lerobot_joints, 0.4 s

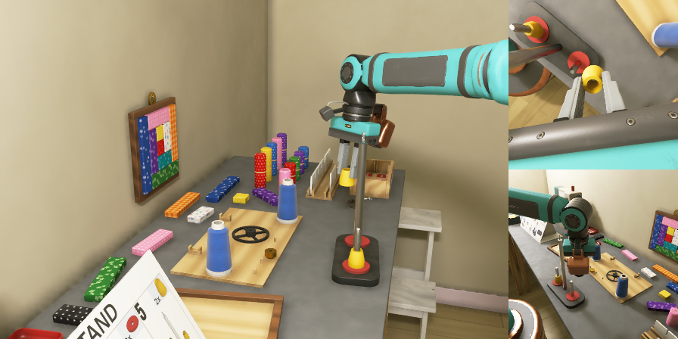R joints 30 -7 105 8 84 74, 524 -227 185, 5 14 -99, 97 -26 1, 26. Base. Camera 31 866 572, 54 -78 -31, -82 -57 0
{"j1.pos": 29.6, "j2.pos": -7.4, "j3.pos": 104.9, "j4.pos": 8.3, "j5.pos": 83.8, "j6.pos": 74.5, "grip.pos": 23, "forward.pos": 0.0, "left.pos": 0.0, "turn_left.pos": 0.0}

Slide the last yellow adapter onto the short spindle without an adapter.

{"j1.pos": 30.8, "j2.pos": -11.3, "j3.pos": 110.7, "j4.pos": 8.8, "j5.pos": 82.2, "j6.pos": 80.0, "grip.pos": 18, "forward.pos": 0.0, "left.pos": -0.1, "turn_left.pos": 0.0}
